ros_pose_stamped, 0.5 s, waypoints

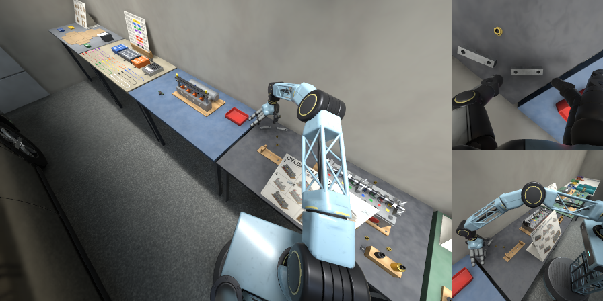R 924 249 74, 0 0 -100, -46 89 0, 99, tips 0 -62 176, 30 122 159, 0 60 178, -30 125 157. Base. Camera 8 229 938, 54 20 -82, 35 -94 0
pose: {position: {x: 0.9242, y: 0.2486, z: 0.0735}, orientation: {x: -0.236, y: 0.972, z: 0.001, w: 0.001}}
gripper: {position: 0.0989}
thumb: {thumb_x: 0.0000, thumb_y: -0.0620, thumb_z: 0.1759}
index: {index_x: 0.0303, index_y: 0.1225, index_z: 0.1590}
middle: {middle_x: 0.0000, middle_y: 0.0602, middle_z: 0.1780}
ring: {ring_x: -0.0303, ring_y: 0.1245, ring_z: 0.1568}
base: {forward: 0.0000, left: 0.0000, turn_left: 0.000}

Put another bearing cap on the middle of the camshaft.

pose: {position: {x: 0.9223, y: 0.2469, z: 0.0266}, orientation: {x: -0.262, y: 0.965, z: 0.001, w: 0.001}}
gripper: {position: 0.0997}
thumb: {thumb_x: 0.0000, thumb_y: -0.0625, thumb_z: 0.1759}
index: {index_x: 0.0303, index_y: 0.1260, index_z: 0.1556}
middle: {middle_x: 0.0000, middle_y: 0.0606, middle_z: 0.1780}
ring: {ring_x: -0.0303, ring_y: 0.1237, ring_z: 0.1576}
base: {forward: -0.0001, left: 0.0000, turn_left: 0.000}
